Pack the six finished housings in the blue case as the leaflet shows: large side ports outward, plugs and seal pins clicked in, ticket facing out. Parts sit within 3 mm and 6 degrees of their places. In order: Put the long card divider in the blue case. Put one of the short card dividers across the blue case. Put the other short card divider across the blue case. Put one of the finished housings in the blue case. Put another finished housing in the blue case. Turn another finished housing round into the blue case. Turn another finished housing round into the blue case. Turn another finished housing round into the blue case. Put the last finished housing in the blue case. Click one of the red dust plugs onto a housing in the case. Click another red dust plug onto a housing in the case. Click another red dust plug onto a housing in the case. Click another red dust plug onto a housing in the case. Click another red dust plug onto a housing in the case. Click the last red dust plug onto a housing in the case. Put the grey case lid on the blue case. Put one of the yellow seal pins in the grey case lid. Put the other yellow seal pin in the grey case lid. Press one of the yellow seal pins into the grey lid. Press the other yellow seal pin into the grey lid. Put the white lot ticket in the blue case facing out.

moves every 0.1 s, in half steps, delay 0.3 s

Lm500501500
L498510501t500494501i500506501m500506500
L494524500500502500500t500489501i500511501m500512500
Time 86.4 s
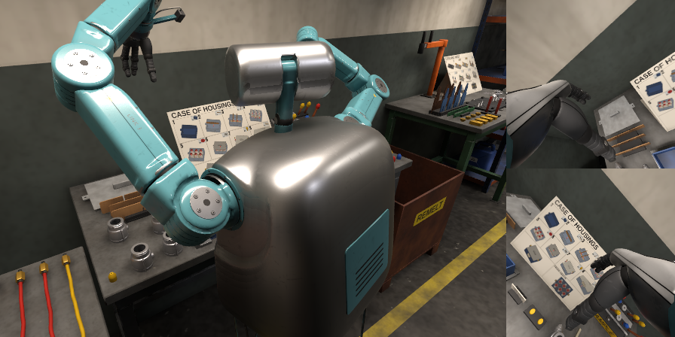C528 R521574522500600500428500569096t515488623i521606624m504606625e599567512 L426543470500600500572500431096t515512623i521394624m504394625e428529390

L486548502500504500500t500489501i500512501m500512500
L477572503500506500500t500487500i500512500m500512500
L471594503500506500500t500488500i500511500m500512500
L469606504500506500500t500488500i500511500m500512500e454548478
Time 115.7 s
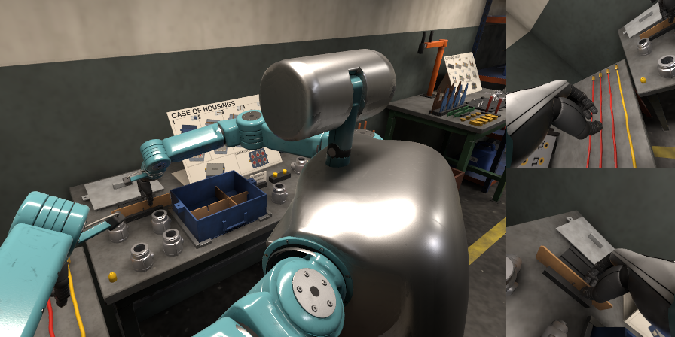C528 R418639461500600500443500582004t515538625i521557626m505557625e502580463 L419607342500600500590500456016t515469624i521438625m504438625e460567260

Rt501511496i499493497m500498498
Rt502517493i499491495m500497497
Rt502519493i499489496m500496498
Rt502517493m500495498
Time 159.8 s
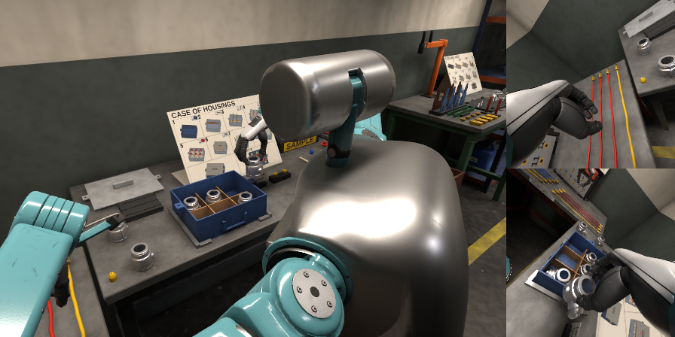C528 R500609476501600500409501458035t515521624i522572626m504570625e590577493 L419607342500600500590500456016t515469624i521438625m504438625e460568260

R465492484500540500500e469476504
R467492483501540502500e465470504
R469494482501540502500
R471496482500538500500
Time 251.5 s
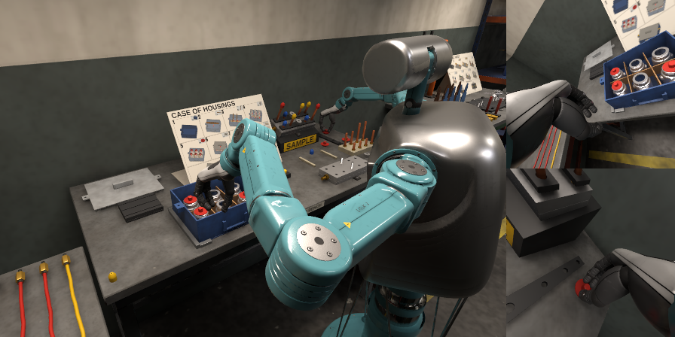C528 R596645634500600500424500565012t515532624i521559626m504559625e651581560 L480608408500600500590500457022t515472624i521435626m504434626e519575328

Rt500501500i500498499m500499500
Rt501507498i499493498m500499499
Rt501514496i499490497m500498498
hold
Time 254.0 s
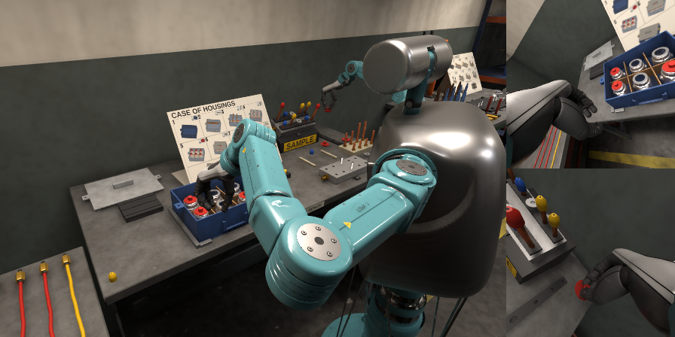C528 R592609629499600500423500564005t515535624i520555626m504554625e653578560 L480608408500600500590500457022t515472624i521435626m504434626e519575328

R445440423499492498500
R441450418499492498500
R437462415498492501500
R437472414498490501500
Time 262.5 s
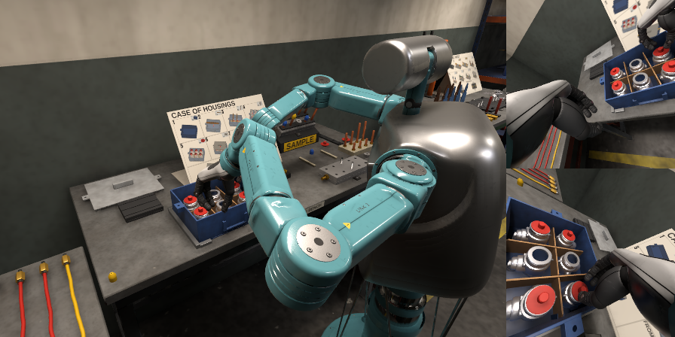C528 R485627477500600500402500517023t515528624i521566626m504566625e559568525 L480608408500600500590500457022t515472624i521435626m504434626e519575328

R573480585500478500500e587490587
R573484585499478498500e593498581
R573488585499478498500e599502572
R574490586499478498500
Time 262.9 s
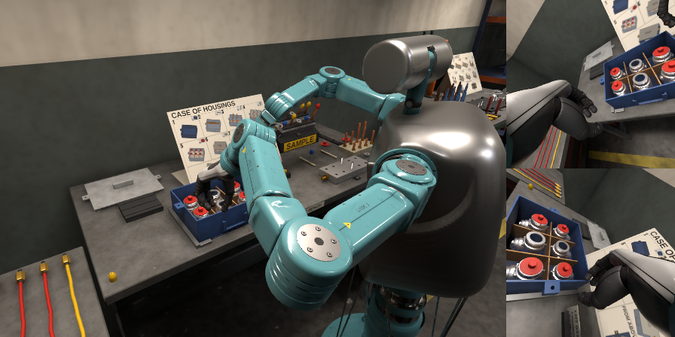C528 R497620491499600500400499506025t515527624i521567626m504566625e571564539 L480608408500600500590500457022t515472624i521435626m504434626e519575328

R576492586499478498500
R574490586499478498500
R574492586501478497500
R573492585501478497500
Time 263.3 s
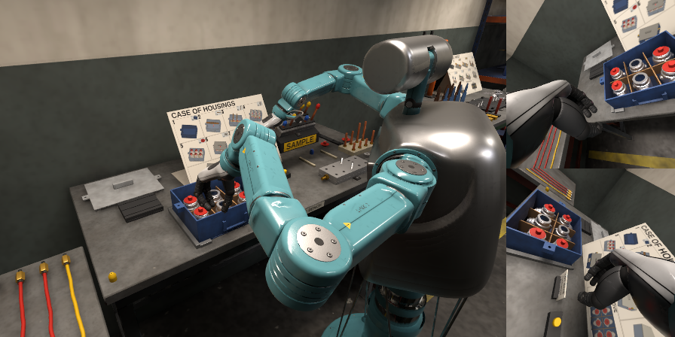C528 R512617509499600500401499490025t515527624i521567626m504566625e592564555 L480608408500600500590500457022t515472624i521435626m504434626e519575328

R573494585499478498500
R574496586499478498500e594516509
R574496586500478500500
R573496585500478500500
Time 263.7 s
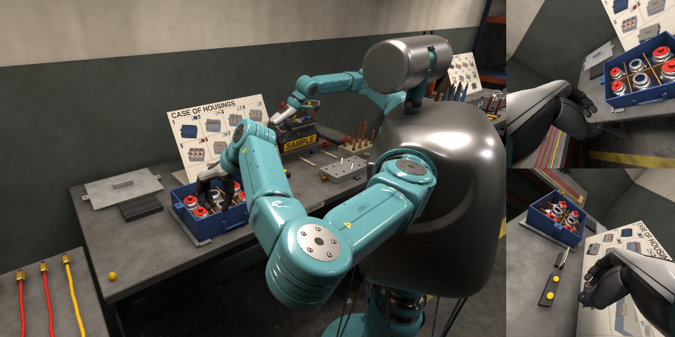C528 R530615529500600500404500472025t515527624i521567626m504566625e619570564 L480608408500600500590500457022t515472624i521435626m504434626e519575328

R574500586501478497500
R574498586501478497500
R574500586501478497500
R574500586500478500500
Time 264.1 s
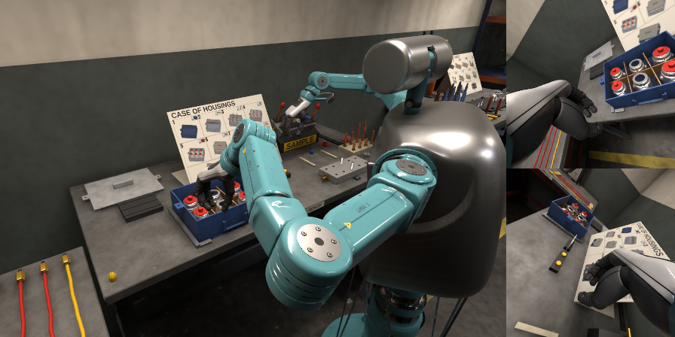C528 R545614547500600500410499457025t515527624i521567626m504566625e637574564 L480608408500600500590500457022t515472624i521435626m504434626e519575328

R574502586500478500500
R574504586501478497500
R574506586501478497500
R573506585502478499500
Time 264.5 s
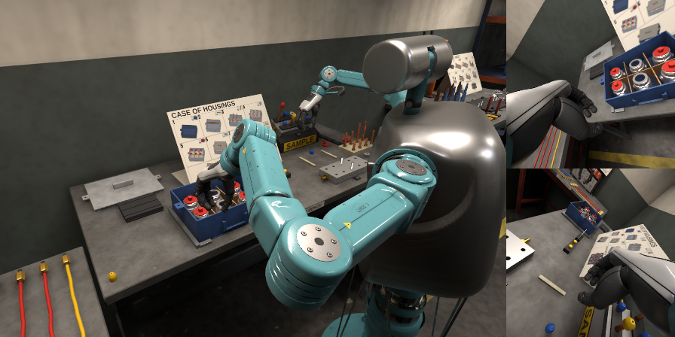C528 R561614565499600499418499443025t515527624i521567626m504566625e646577562 L480608408500600500590500457022t515472624i521435626m504434626e519575328

R573510585502478499500
R571516583501478497500
R560532573501482497500
R547548557501486497500
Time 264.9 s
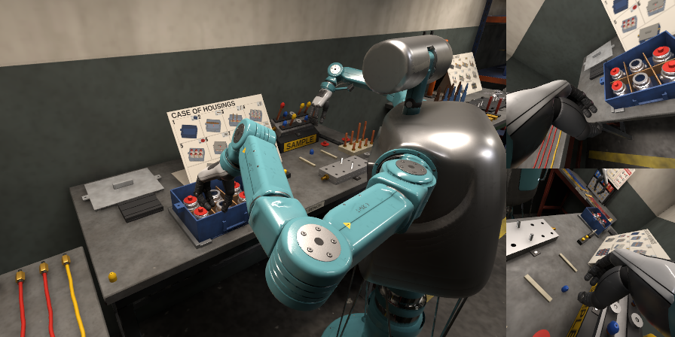C528 R574615581499600500426499433025t515527624i521567626m504566625e648578561 L480608408500600500590500457022t515472624i521435626m504434626e519575328

R526564533
R509572511
R501564502
R500544500502498499500
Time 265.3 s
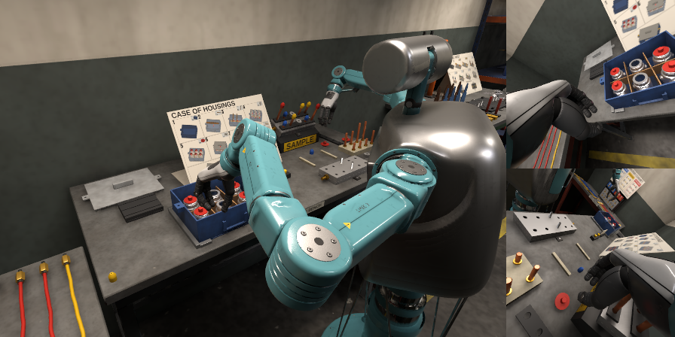C528 R586625595499600499435499424025t515527624i521567626m504566625e644579563 L480608408500600500590500457022t515472624i521435626m504434626e519575328

R500522500
hold
hold
hold
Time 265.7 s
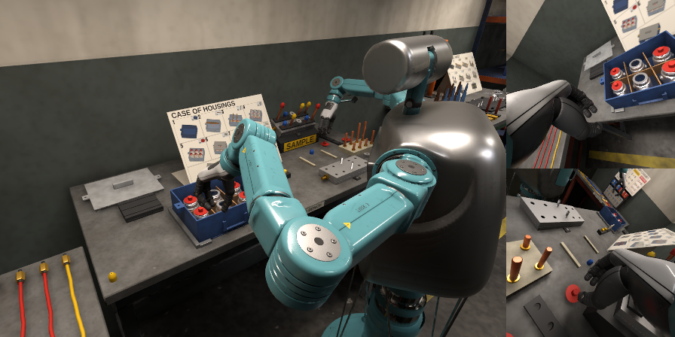C528 R587634595500600500436500423025t515527624i521567626m504566625e643580563 L480608408500600500590500457022t515472624i521435626m504434626e519575328

R497510499500502500500
R497520499
R497534499
R497542499t500503500i500496500m500498500
R499540498t500505500i500494500m500496500
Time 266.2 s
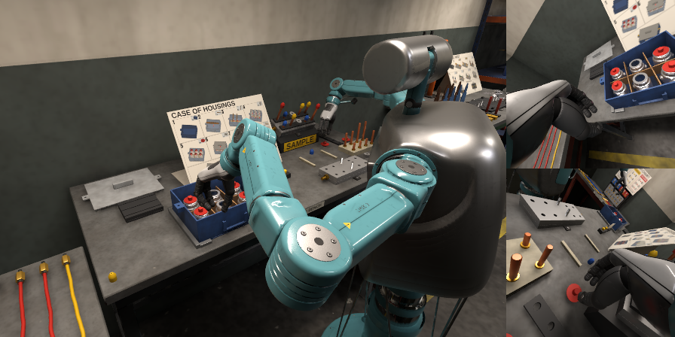C528 R586636595500600500435500424025t515527624i521567626m504566625e643581563 L480608408500600500590500457022t515472624i521435626m504434626e519575328

R500528500
R500514500t500504500i500494500m500496500
Rt500504500i500494500m500496500
Rt500504500i500494500m500496500
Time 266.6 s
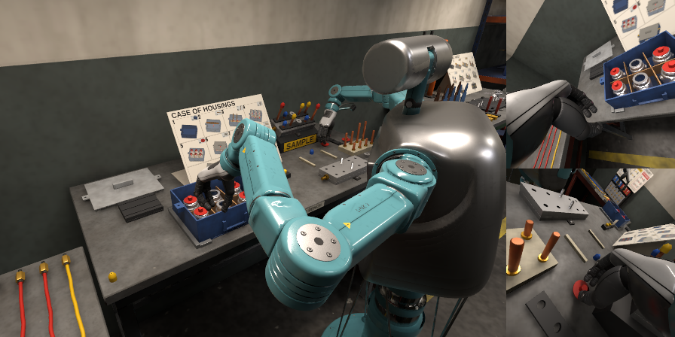C528 R586644595500600500435500424018t515530624i521563626m504564625e642582563 L480608408500600500590500457022t515472624i521435626m504434626e519575328

Rt500499500i500493499m500496500
Ri500498499m500496500
Rm500496500
Rm500495501
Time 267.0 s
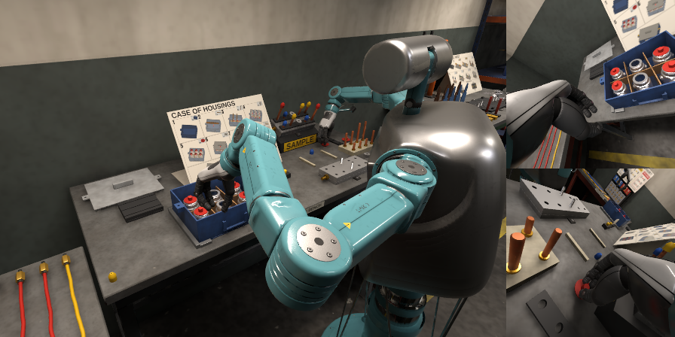C528 R586645595500600500435500424011t515533625i521557626m504559625e642582563 L480608408500600500590500457022t515472624i521435626m504434626e519575328

Rm500495500
Rt500502500m500498500
Rt501507499i500497499m500500499
Rt501512497i499494498m500499498
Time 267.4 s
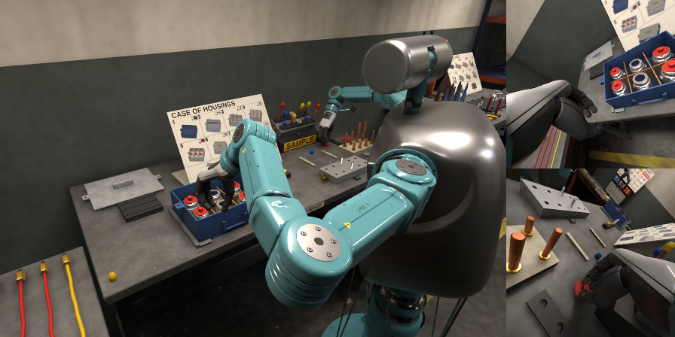C528 R586645595500600500435500424009t515531624i521556625m504554626e642582563 L480608408500600500590500457022t515472624i521435626m504434626e519575328

R500494500t501509498i499495499m500499499
R500480500t500508498i499494498m500498499
R500456500t500509497i500492497m500497498
R498430501
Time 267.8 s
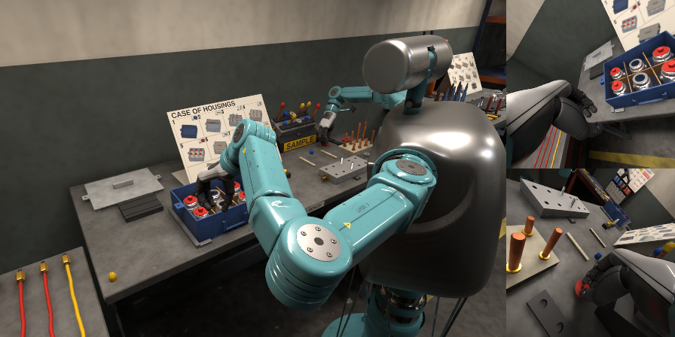C528 R586645595500600500435500424006t515534624i521556625m504554625e642582563 L480608408500600500590500457022t515472624i521435626m504434626e519575328

R498410501t501511497i500492497m500496498
R499396498m500497499
R487406479499502498500t501513496i499492497m501496499
R464434448499506498500t501514496i499490497
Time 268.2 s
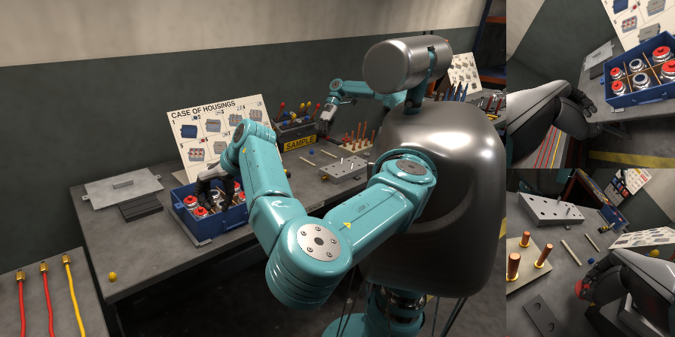C528 R586634595500600500435500424006t515533624i522555625m504553624e643581563 L480608408500600500590500457022t515472624i521435626m504434626e519575328

R443462424500508500500t502515495i499489496m501495498
R434478412498510501500t501514496i499490496m500496498
R433486409498510501500t502515495i498489496m500495498
R433490409498510501500i498490496
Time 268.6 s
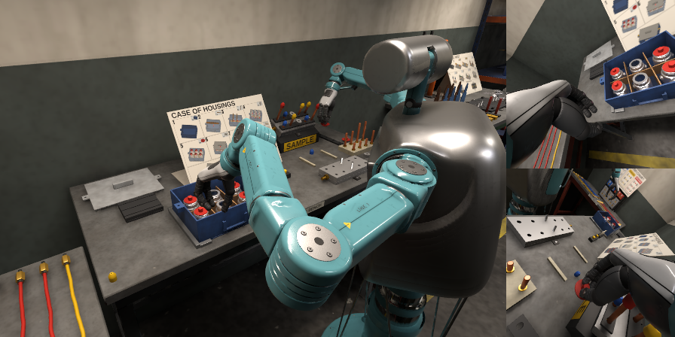C528 R581617588501600501433501426005t515534624i522555625m504553625e645578562 L480608408500600500590500457022t515472624i521435626m504434626e519575328

R431492409498510501500
R429494410498510501500
R429496410498508501500e467490509
R427496411499508503500e459486510
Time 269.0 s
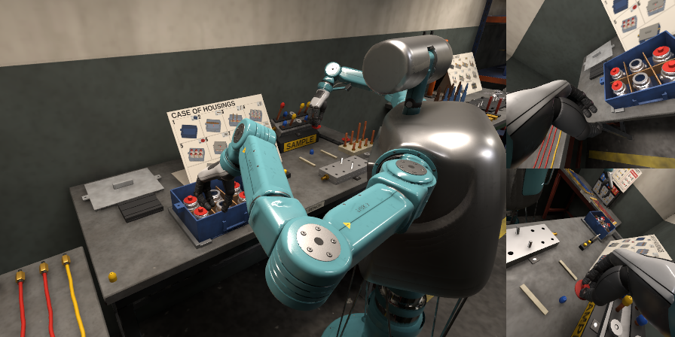C528 R565613567501600501427501432005t515534624i521555625m504553625e645578562 L480608408500600500590500457022t515472624i521435626m504434626e519575328

R427496411499510503500
R426498414498510501500
R426498414498510501500
R426500414501510502500
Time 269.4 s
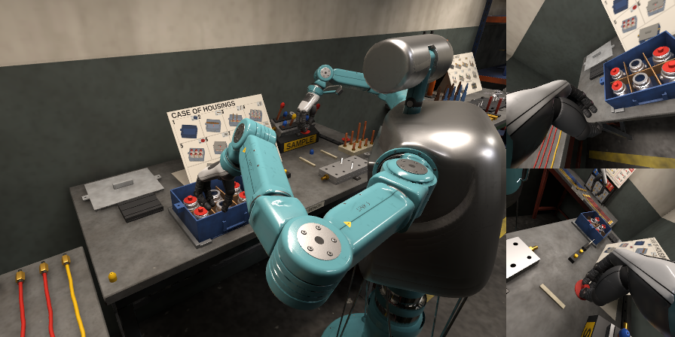C528 R552613551501600500423501436005t515534624i521555625m504553625e640576563 L480608408500600500590500457022t515472624i521435626m504434626e519575328

R425500416501510502500e419484498
R423500417498510501500e413480492
R424500419498510501500e410482487
R422502420501510502500e407480479
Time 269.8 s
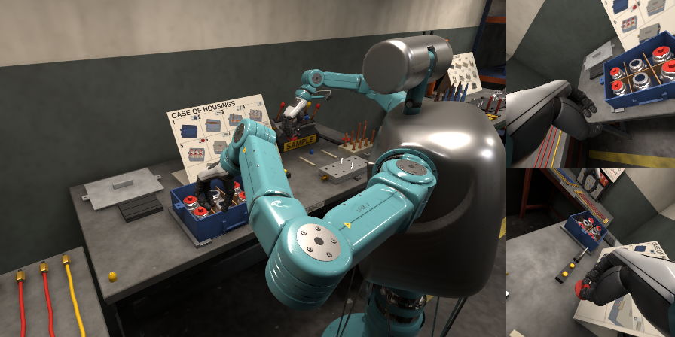C528 R537612532501600500419501442005t515534624i521555625m504553625e625574565 L480608408500600500590500457022t515472624i521435626m504434626e519575328

R420502420501510502500
R420502420501510502500
R420506420498510501500
R418506421498510501500
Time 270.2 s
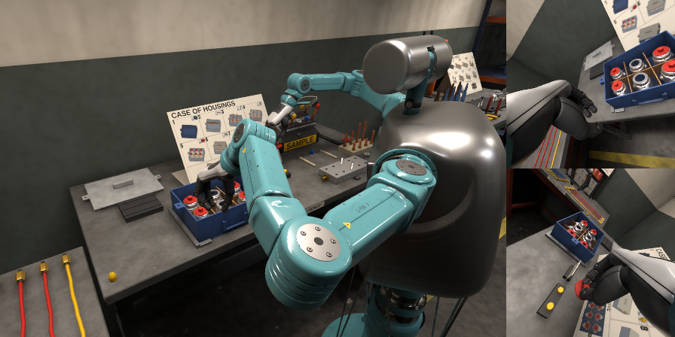C528 R519612513501600500414501448005t515534624i521555625m504553625e601569560 L480608408500600500590500457022t515472624i521435626m504434626e519575328

R419506423501510502500e412488443
R417506424501510502500e412486432
R416506426501510502500
R416510426501510502500
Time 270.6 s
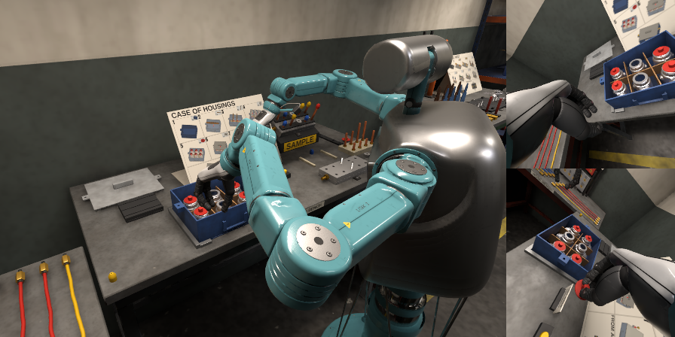C528 R502614496501600500411501455005t515534624i521555625m504553625e581567550 L480608408500600500590500457022t515472624i521435626m504434626e519575328

R416512426501510502500
R415514429501510502500
R419518434501510502500e441512403
R424524440501508502500
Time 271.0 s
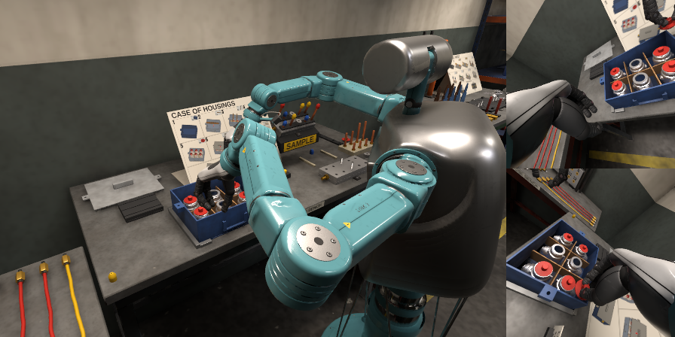C528 R487615482501600500408501460005t515534624i521555625m504553625e568567538 L480608408500600500590500457022t515472624i521435626m504434626e519575328

R443528456501506502500e464532422
R469532478e481536458
R488526496
Rt501513496m500497499
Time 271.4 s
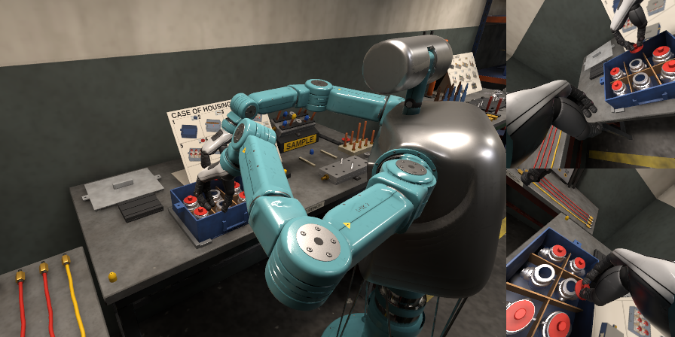C528 R469620467501600500406501466005t515534624i521555625m504553625e554572513 L480608408500600500590500457022t515472624i521435626m504434626e519575328

Rt501510497i499492497m500498499
hold
hold
hold
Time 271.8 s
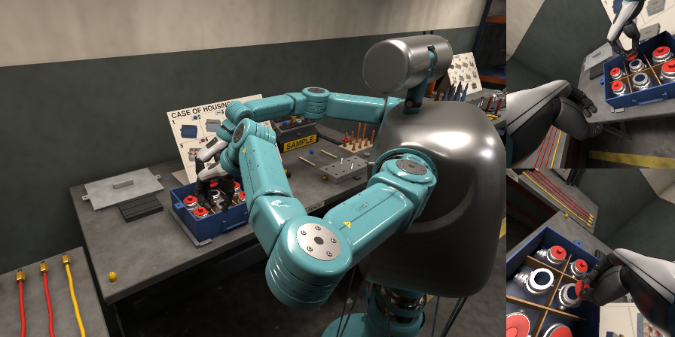C528 R468623466500600500406500467005t515534624i521555625m504553625e553575511 L480608408500600500590500457022t515472624i521435626m504434626e519575328

hold
R505510496
R508522493
R504528494
R501530497
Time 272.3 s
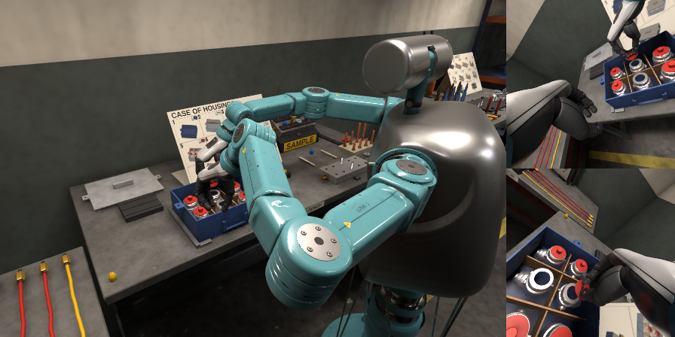C528 R468623466500600500406500467005t515534624i521555625m504553625e553575511 L480608408500600500590500457022t515472624i521435626m504434626e519575328

R502532499
R500530500
R500528500
R500528500500500500500t502512496i500491496
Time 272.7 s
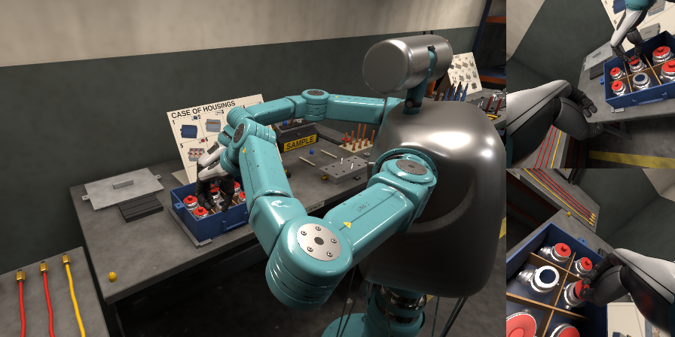C528 R469629465500600500406500467005t515534624i521555625m504553625e553578512 L480608408500600500590500457022t515472624i521435626m504434626e519575328

R501530502t502514496i500490496
R501526502t502516495i500491496m500496498
R500518500
R500510500t502516495e501514502
